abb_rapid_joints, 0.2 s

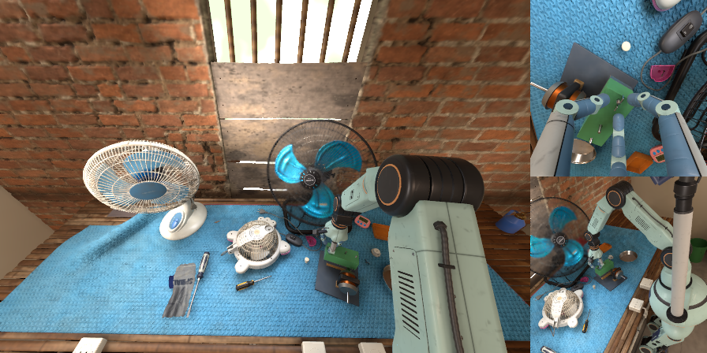R joints 8 40 101 1 33 10, 493 -69 862, -1 0 -100, 95 -32 -1, 30, tips 0 -23 146, 20 12 147, -20 11 147. Torso joints 302. Base. Camera 57 211 1569, 80 1 -60, 1 -100 0
MoveAbsJ [7.7,40.2,101.1,1.5,33.2,9.8], vmax, fine, tool0;
g_MoveTo 29.8;
Set_thumb [0.0,-23.2,146.4];
Set_index [19.7,11.6,147.1];
Set_middle [-19.6,11.3,147.1];
Set_torso [302.5];
Set_base [0.0,0.0,0.0];

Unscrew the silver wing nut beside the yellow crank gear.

MoveAbsJ [7.7,40.7,101.1,1.5,32.6,9.6], vmax, fine, tool0;
g_MoveTo 29.5;
Set_thumb [0.0,-23.0,146.4];
Set_index [19.7,11.6,146.1];
Set_middle [-19.6,11.3,146.1];
